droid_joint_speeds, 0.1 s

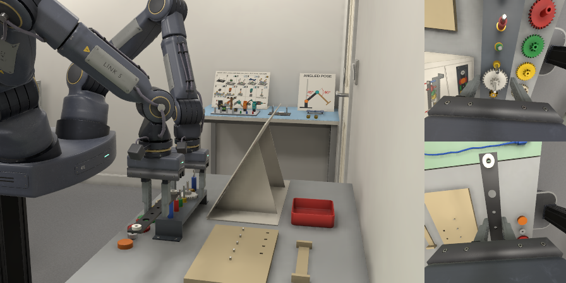R joints 34 42 32 106 -58 51 -56, 449 -272 901, 0 0 -100, -100 0 0, 27. L joints -21 58 -2 104 -35 30 -36, 425 40 840, 0 0 -100, -100 -3 0, 68. Torso joints 580. Base. Camera 790 -1205 1257, -23 95 -21, 97 23 1

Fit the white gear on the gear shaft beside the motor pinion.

[0.00, 0.00, 0.00, 0.00, 0.00, 0.00, 0.00, 1.00, -0.03, -0.33, 0.11, 0.10, 0.09, 0.26, -0.05, 0.38, 0.000, 0.000, 0.000, 0.00]
